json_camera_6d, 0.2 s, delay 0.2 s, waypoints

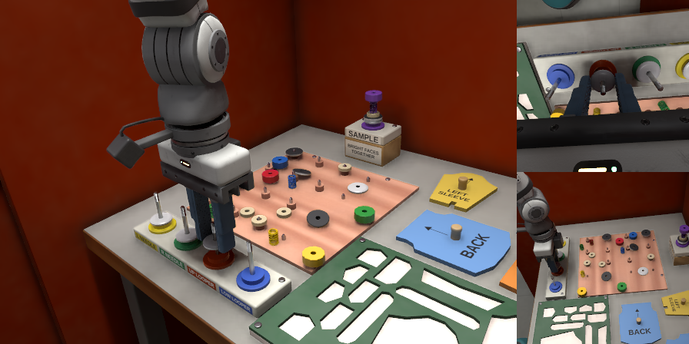R -53 76 567, 9 89 45, -70 -27 66, 30. Base. Camera 368, -9 -89 -45
{"arm": {"position": [-0.053, 0.076, 0.567], "rotation": [-0.705, 0.374, -0.602, -0.704, -0.267, 0.658], "gripper": 0.030}, "base": [0.000, 0.000, 0.000]}

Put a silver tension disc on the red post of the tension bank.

{"arm": {"position": [-0.052, 0.085, 0.572], "rotation": [-0.701, 0.376, -0.606, -0.707, -0.261, 0.657], "gripper": 0.021}, "base": [0.000, 0.000, 0.000]}
